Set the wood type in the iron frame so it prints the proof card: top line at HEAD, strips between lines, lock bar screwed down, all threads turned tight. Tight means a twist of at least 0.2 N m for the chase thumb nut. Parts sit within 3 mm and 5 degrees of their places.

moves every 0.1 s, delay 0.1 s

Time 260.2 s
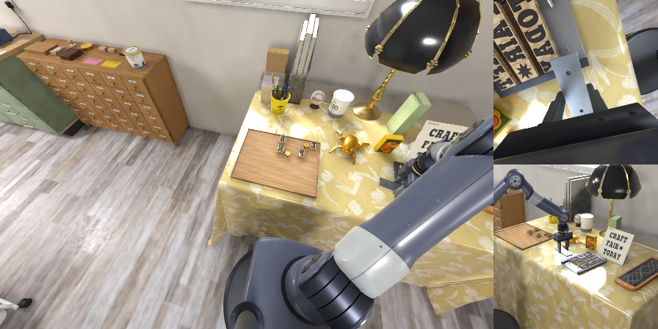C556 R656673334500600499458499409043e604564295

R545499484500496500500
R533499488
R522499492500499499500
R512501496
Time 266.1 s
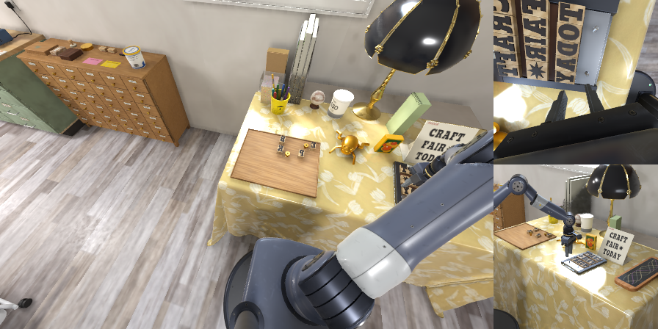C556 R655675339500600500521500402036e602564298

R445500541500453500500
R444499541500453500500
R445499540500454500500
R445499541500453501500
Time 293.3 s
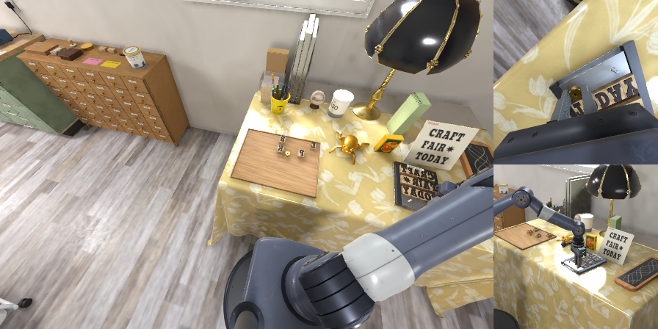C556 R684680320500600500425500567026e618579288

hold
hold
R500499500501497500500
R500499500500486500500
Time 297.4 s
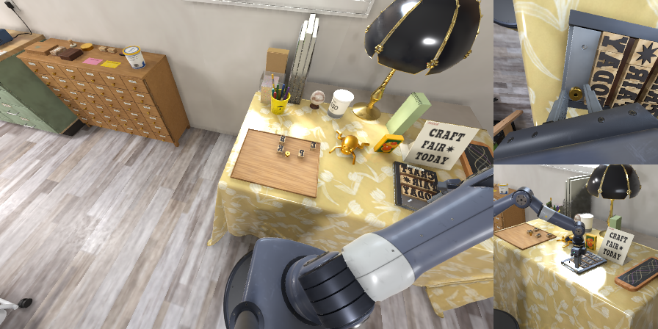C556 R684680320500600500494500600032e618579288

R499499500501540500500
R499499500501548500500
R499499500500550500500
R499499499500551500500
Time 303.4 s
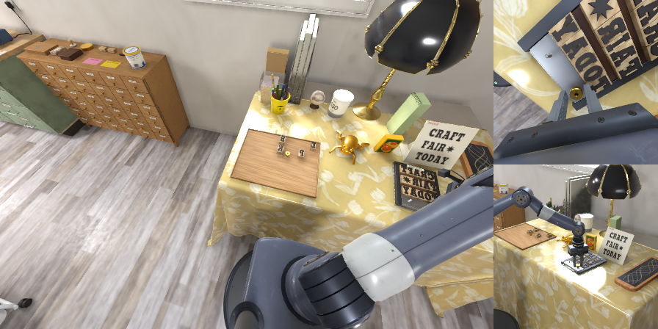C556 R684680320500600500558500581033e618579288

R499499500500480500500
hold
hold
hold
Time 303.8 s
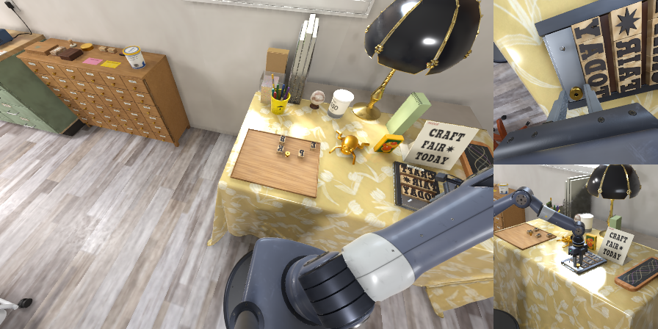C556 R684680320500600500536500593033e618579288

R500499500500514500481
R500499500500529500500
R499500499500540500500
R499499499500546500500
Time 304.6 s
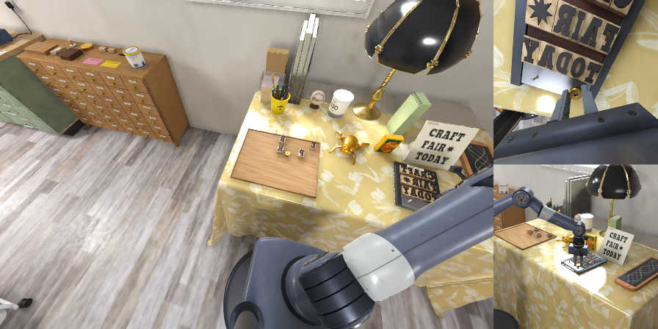C556 R684680320500600500599500515023e618579288

R498499499501550500500
R498500499500551500500
R498500499500551501500
R497500499500550501500
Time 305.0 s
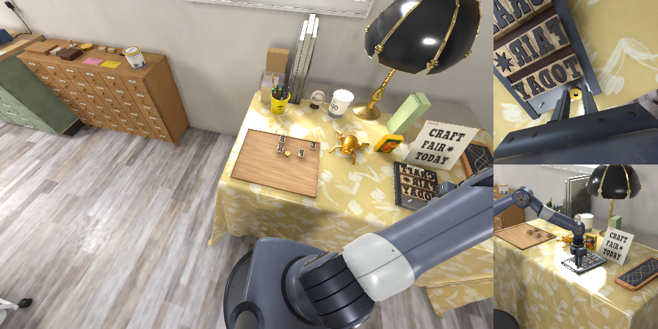C556 R684680320501600500581500441023e618579288

R497500499500550501500
R497500499501550501500
R497500499501551501500
R497500500501550501500
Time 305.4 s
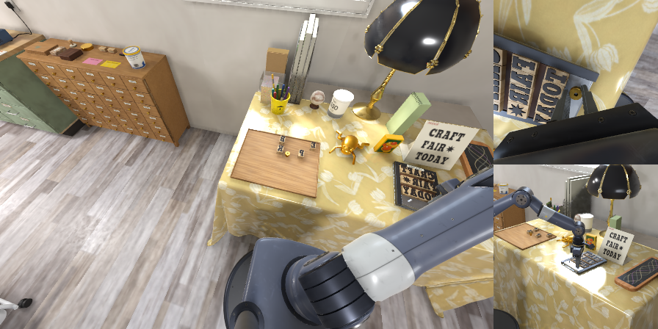C556 R684680320501600500507500400023e618579288

R497500500500550501500
R497500500500550501500
R498500500501550500500
R498500500501551500500
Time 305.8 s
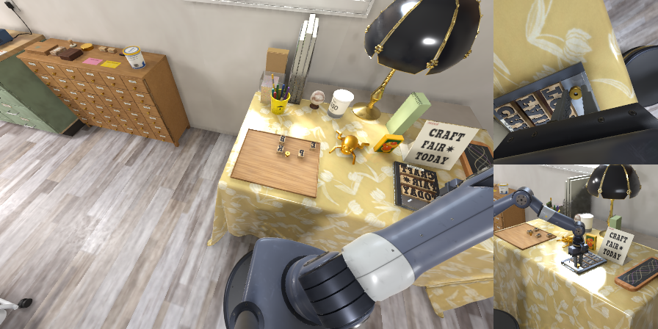C556 R684680320500600500436500423023e618579288

R498500500501551500500
R498500500501549500500
R498500500501537500500
R499499500500498500500
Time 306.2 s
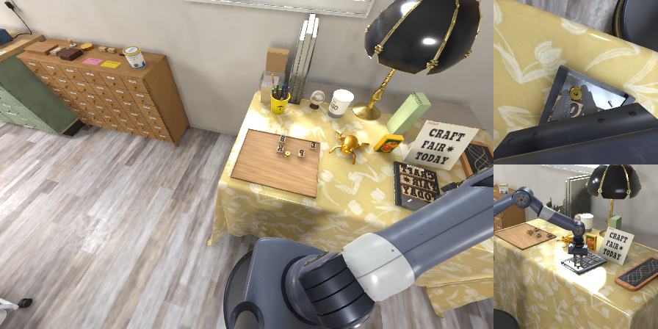C556 R684680320500600500403500474023e618579288

hold
hold
hold
hold
R499499499500499500510
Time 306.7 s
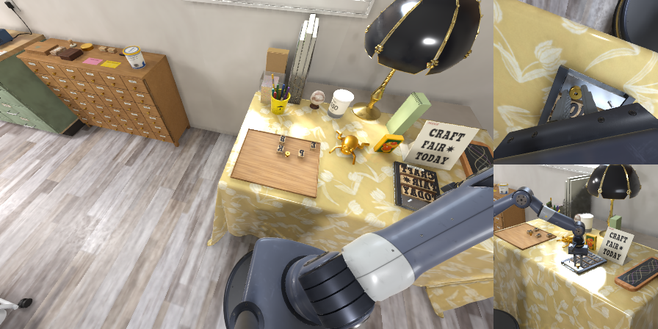C556 R684680320500600500405500468023e618579288

hold
hold
hold
hold
hold
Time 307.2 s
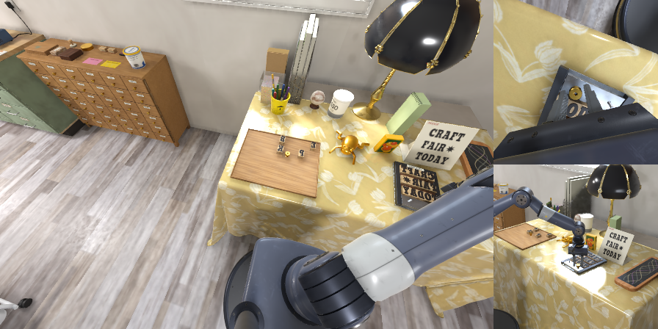C556 R684680320500600499406500467033e618579288

R500498500
R499495500
R499492500
R498489500
R496488501500498500503
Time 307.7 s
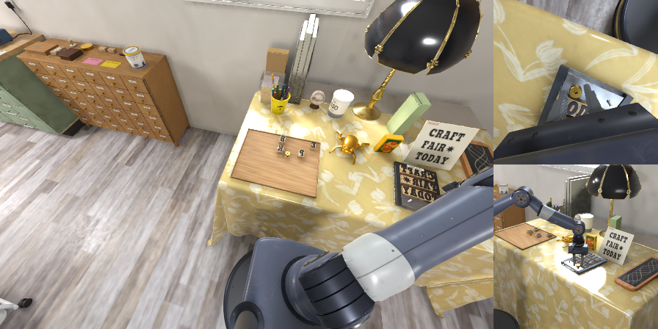C556 R684678320500600499406500467033e618578288

R488491505500492500500
R477496511500484500500
R463499518500475500500
R450499524500466500500
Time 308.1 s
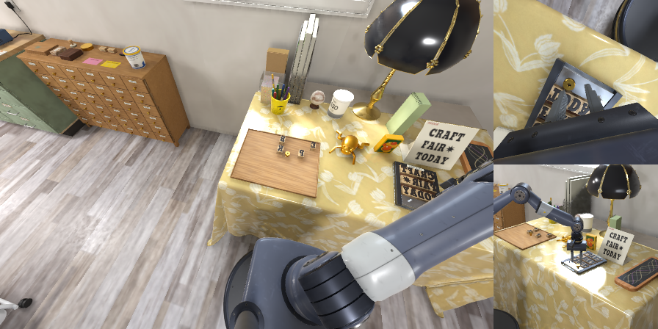C556 R677675323500600500413500451036e612571291

R443499528500461500500
R440499529500459500500
R439499529500458500500
R440499529500459500500
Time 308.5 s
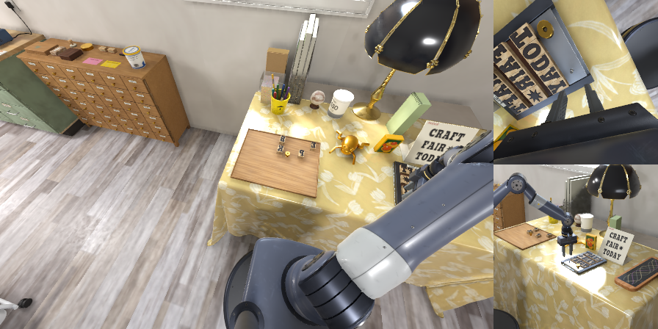C556 R652675336501600500456500410036e599560298

R440500529499459500500
R440500529499459501500
R439500530500458501500
R441500529500459501500
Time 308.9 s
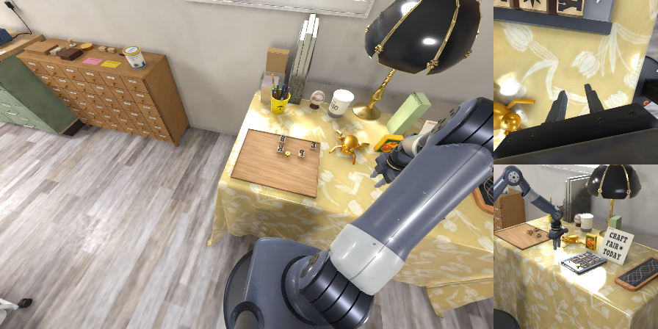C556 R626675349501600499519499402036e586555305

R441499528500459500500
R440499529500458500500
R440499529500458501500
R440500529500459501500
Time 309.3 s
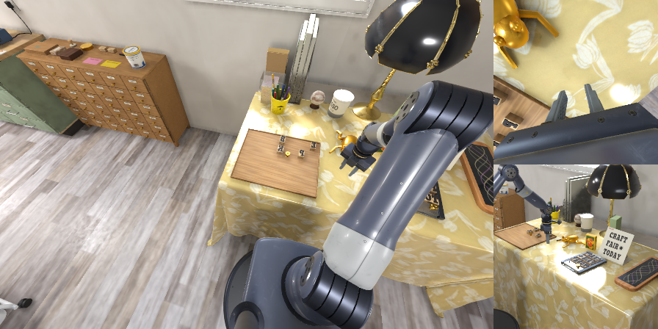C556 R600675362501600499574499433036e572554313

R441500528500459500500
R439499529500458500500
R442499528500460501500
R444500527500461501500
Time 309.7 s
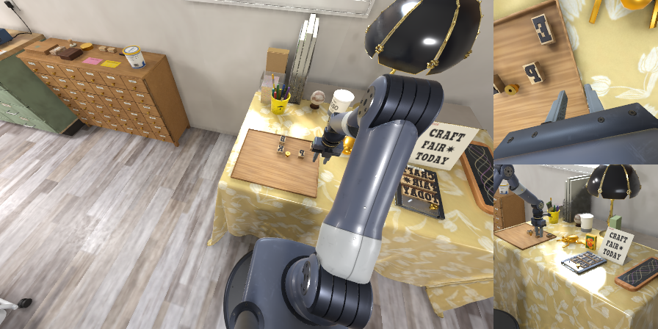C556 R573675374501600500599499490036e558555319

R451500524500465501500
R457499520500470500500
R468499515501478500500
R478499510501485501500
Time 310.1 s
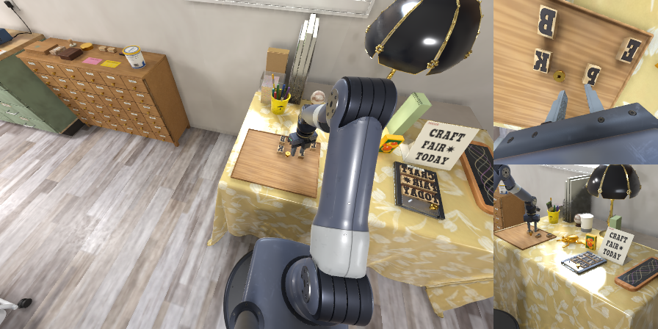C556 R555675384501600499594499535036e549558323

R488502505500491501500
R494505502500496500500
R498505501
R500504500
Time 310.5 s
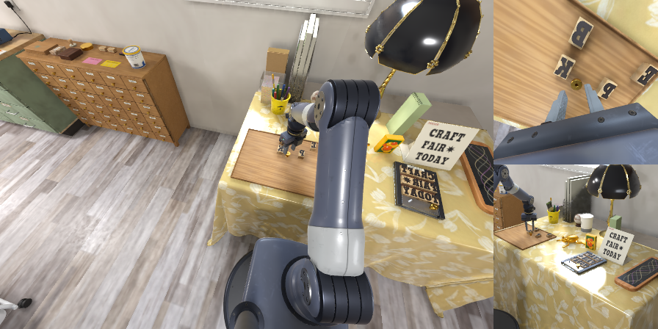C556 R548677387501600500587499550036e545561325

R501502499
hold
R501499498500499500500
hold
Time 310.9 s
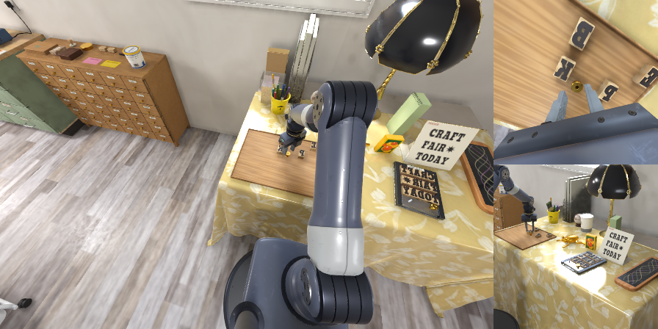C556 R548678387501600500587499549036e545562326

hold
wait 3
R502499498
hold
hold
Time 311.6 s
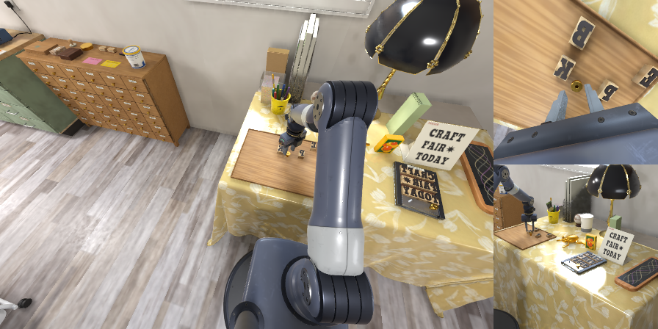C556 R548678387501600500586499550036e546561325

hold
R501503500
R501508501
R501512501500501501500
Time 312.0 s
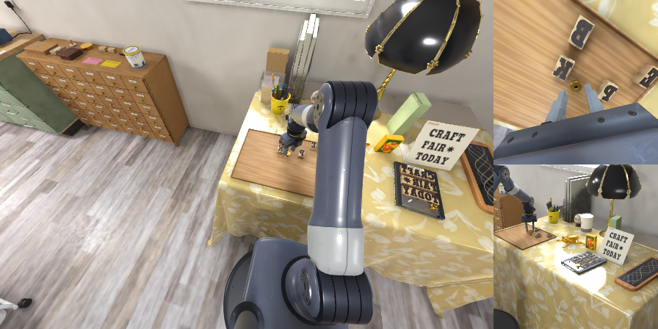C556 R548679387501600500586499550036e546562326

R501513501
R501510500
R501505499
hold
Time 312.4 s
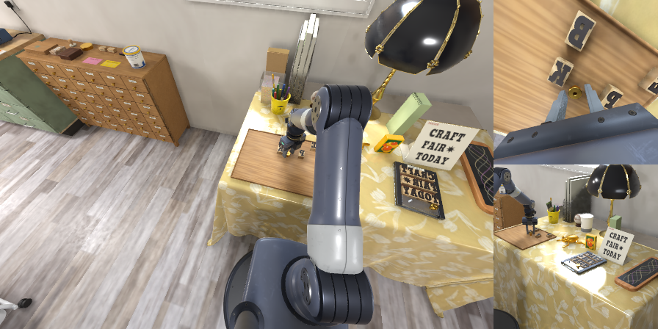C556 R549684388500600500587500550036e546565328

R500500499
R500499499500500500481
R500499499
hold
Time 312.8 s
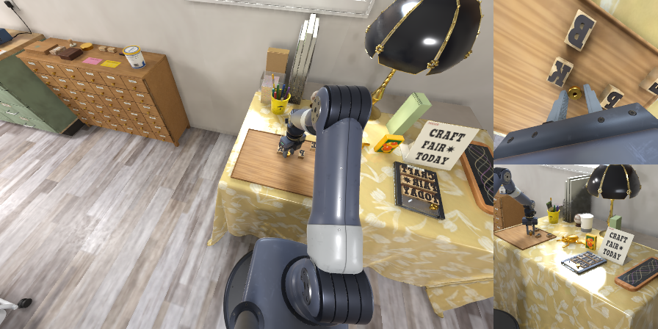C556 R549685388500600500587500550028e546566328

hold
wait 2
R500494499501500500504
R500487499
R502475498
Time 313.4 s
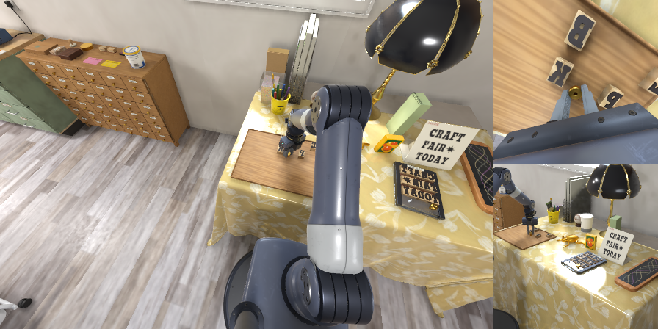C556 R549683388500600500587500549024e546564327

R505469496500498500500
R515475492500495500500
R526486487499492500500
R540494480499489500500
